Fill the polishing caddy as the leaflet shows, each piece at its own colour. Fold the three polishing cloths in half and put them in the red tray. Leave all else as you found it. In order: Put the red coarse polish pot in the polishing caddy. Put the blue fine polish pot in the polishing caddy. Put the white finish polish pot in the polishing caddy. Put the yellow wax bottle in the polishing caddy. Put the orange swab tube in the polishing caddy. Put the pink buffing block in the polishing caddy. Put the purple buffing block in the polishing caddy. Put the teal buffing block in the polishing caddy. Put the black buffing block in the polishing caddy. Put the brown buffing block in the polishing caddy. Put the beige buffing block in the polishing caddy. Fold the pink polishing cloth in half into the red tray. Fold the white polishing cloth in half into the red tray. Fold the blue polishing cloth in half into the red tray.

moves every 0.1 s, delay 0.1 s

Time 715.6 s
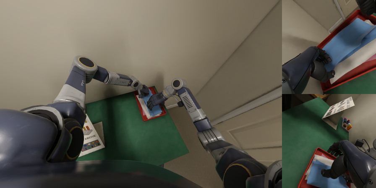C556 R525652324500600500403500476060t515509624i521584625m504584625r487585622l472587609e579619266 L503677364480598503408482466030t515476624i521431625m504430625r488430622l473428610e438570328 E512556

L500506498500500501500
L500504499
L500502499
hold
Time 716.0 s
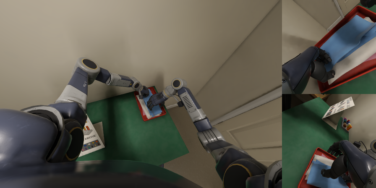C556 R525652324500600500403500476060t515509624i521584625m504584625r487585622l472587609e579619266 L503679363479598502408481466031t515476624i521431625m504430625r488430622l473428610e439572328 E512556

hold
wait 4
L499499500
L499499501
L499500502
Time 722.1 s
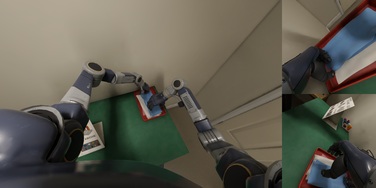C556 R526651323500600500403500476062t515508624i521585625m504585625r487586622l472588609e580619265 L503676372475597501409477466033t515477624i521429625m504429625r488429622l473427610e440573327 E512556

R505493493 L494479492502500495500
R506492492t500498500m500502500l500501500 L490478489501500495500t500504500i500496500m500496500r500496500l500496500
R505492491i500501500m500501500 L484477486501500494500t500504500i500496500m500496500r500496500l500496500
R506492491m500501500r500501500l500501500 L481476483502500494500t500504500i500496500m500496500r500496500l500496500
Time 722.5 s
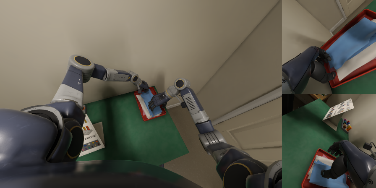C556 R528648320500600500403500476065t515507624i521587625m504587625r487587622l472589609e580620263 L500667369483598504407485466041t515481624i521425625m504425625r488424622l472423610e429565326 E512556

R506491491i500501500 L479476481501500494500t500506500i500495500m500495500r500495500l500495500
R507491490t500499500i500501500m500501500r500502500l500502499 L480477481500500495500t500504500
R507492490i500501500 L481478482499500495500t500506500i500494500m500495500r500494500l500494500
R507492490t500499500i500501500m500501500 L482479482498500496500t500503500i500497500r500497500l500497499
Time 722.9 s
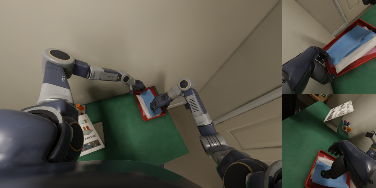C556 R531644317500600500403500476067t515506624i521588625m504588625r487589622l472590609e581621260 L492657361492600506406494466052t515487624i521420625m504420625r488419622l472417610e414557321 E512556

R507493491t500499500i500501500 L484481483497500497500t500505500i500495500m500495500r500495500l500495499
R506494491t500499500i500501500m500501500l501499500e505499497 L485483484497500497500i500497500m500497500r500497500l500498500
R506495492e507497498 L486485486498500497500t500505500i500495500m500495500r500495500l501498500
R505495493t500499500i500501500r501501500e508497498 L487487487t500503500i500497500m500497500r500497500l500498500
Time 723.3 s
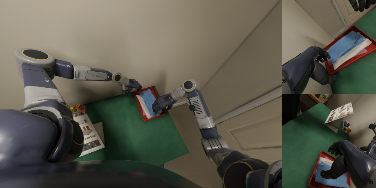C556 R534641313500600500403500476069t515505624i521589625m504589625r487589622l473591608e583621258 L484649354497600502406498466062t515492624i521415625m504415625r488414622l472412609e403554314 E512556

R504496493l500500501e507497498 L488489487498500498500t500504500i500496500m500496500r500496500l501498499
R504496494r500501500e506497499 L491491489l500497499
R503498496e504498500 L495494493
Rl500501500 L498498497
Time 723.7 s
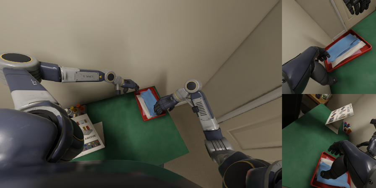C556 R536640311500600500403500476070t515504624i521589625m504589625r488590622l473590609e586620257 L480645350500600501406500466070t515496624i521411625m504411625r487410622l473409608e398553309 E512556

hold
R500499499
hold
hold
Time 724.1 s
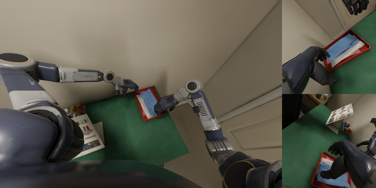C556 R535640311500600500403500476070t515504624i521589625m504589625r487590622l473591608e586620257 L480645349500600500406500466071t515496624i521410625m504410625r487410622l473409608e398553309 E512556

R498504502t500502500i500499500r500499500l500499500 L504503502501500500500t500498500r500502500l500501501
R495509506t500501500r500497500l500498501 L508508506t500496500i500504500m500504500r500503500l500503501
R494513508500499500500t501509500i500495500m500498500 L510511508502500501500t501490500i500505500m500502500r500504500
R494514508t500503500i500496500m500497500r500497500l500497500 L511511509t500496500i500503500m500503500l500502500
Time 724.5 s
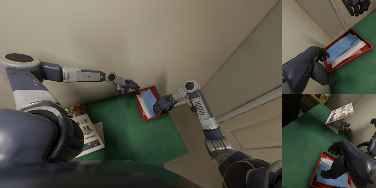C556 R534643313500600500403500475067t515507624i521588625m504589625r487588622l473590609e585620258 L482648352499600502406500466064t515492624i521413625m504413625r488412622l473413610e401554312 E512556

R494515509t500508500i500496500r500497500l500497500 L512511509503499500500t500494500i500503500m500502500r500504500l499501499
R493516510t501518498i500490499m500493499r500495500l500495500 L513513509503500501500t501484499i500509500m500506500r500506500l499503499e515510512
R491518510t500502500i500496500m500495500 L515515511503500501500t500498500i500505500r500505500l499499499
R491519512t500509499i500493500m500495500r500494500l500495500 L517516512503500501500t500499500i500505500m500505500r500505500l500502498
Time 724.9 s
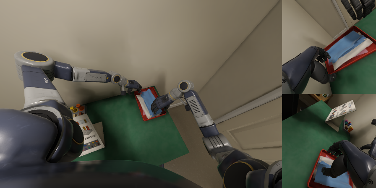C556 R530650318500600500403500475045t516521624i521579625m504582625r487583622l473584609e583619261 L488653357498600505406500466046t516480624i521421625m504418625r488418622l473418610e408557317 E512556

R491521513t499495501i500499501r500497500 L518517514503500501500i500502500m500505500r500504500l500501499
R491523513500500501500t500505500i500497500r500494500l499494500 L520518515t500495500i500503500m500501500r500505500l500506500
R490523514500500503500t501517497i500491499m500495499r500495500e494494511 L521517515t500498500i500503500m500503500l500503500
R489522515499500505500t500503500i500495500m500495500r500495500l500495500 L521516515t500495500i500503500r500505500l500506500
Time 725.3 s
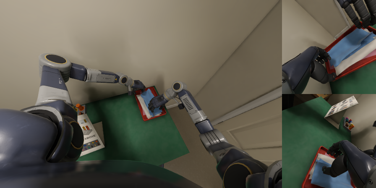C556 R526659323499600499403499475044t515520624i521577625m504580625r487578622l472579609e581619264 L495660363497600508406500466045t515482624i521423625m504421625r488423622l473420609e415562321 E512556

R490522514499500505500i500496500r500495500l500496500 L519517513t501484497i500510498m500506499
R492522511499501504500t499495502i500498501m500496501r500495500l500495500 L517517511t500497500i500505500m500505500r500504500l500504500
R495521508500501504500i500497500m500495500r500495500l500496500 L514516509m500505500
R498519505500500503500t500502500i500497500m500495500r500496500l500496500 L510516506t499505502i500500501m500504501r500502500l500502500
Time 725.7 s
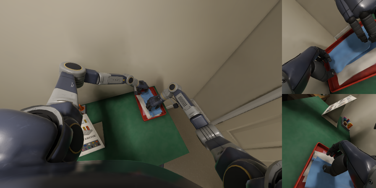C556 R522670329492600497403492475034t515523624i521571626m504574625r487572622l472574609e578617269 L503669369497600507406500466030t516473623i521430625m504426625r488427622l473425609e424573323 E512556

R499518502m500495500l500498500 L506516504t500496500i500502500m500501500
R499516501t501508498i500496499m500499499r500498500l500498500 L505516503t500499500i500501500m500502500r500502500l500502500
R499515500t500501500i500499500m500497500 L504516502t500494498i500504499m500502499
R500514500t500507498i500496499 L503514501t500502500i500499500m500502500
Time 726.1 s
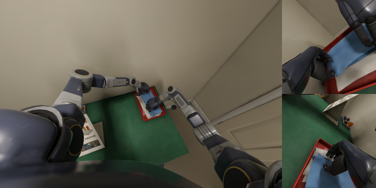C556 R522678331490599496404490475024t516529624i521567625m504570625r487568622l472570609e575617272 L506677372497600508406500466029t515474624i521431625m504430625r488430622l472428609e430583322 E512556

R500508499t501513496i500493498m500496499 L501508500i500499500
Rt500498500i500501500m500499500
Rt500493502
Rt499490503
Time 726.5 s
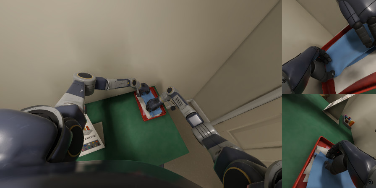C556 R521681331490599497404490475017t516533622i521564624m504567625r487568622l472570609e574617272 L507680372497600508406500466030t515475624i521430625m504431625r488430622l473428609e431586322 E512556

hold
hold
R501500499t500502500i500498500m500498500r500497500l500497500
R501501499t500505499i500499500m500499500r500495500l500495500
R501501499t500504500i500498500m500497500r500497500l500497500
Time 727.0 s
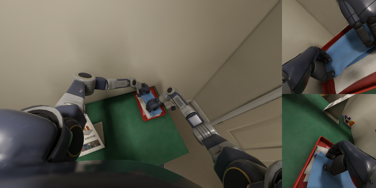C556 R522681331490599497404490475024t515527624i521567625m504566625r487567622l472569609e574617272 L507680372497600508406500466030t515475624i521430625m504431625r488430622l473428609e431585322 E512556

R501500499t500504500i500497500m500496500r500497500l500497500
R501499499
Rt500504500i500496500m500495500r500495500l500495500
Ri500496500m500496500r500496500
